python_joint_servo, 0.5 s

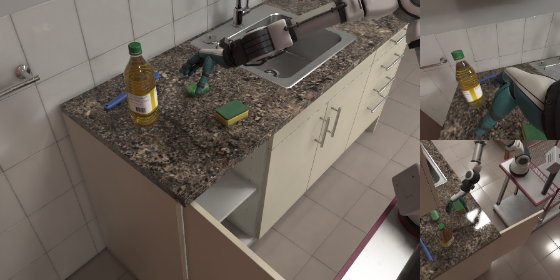R joints 33 38 65 101 84 -26 -53, 962 98 1091, 28 60 -75, 91 -41 1, 96, tips 15 -12 123, 21 106 124, 4 106 125, -13 107 122. Camera 271 755 1728, 50 -54 -68, -73 -68 0
arm.servo_j([0.573, 0.668, 1.134, 1.769, 1.473, -0.461, -0.923])
arm.gripper.move(0.096)
arm.move_thumb(0.015, -0.012, 0.123)
arm.move_index(0.021, 0.106, 0.124)
arm.move_middle(0.004, 0.106, 0.125)
arm.move_ring(-0.013, 0.107, 0.122)

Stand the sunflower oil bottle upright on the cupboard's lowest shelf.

arm.servo_j([0.419, 0.712, 1.046, 1.554, 1.554, -0.683, -0.889])
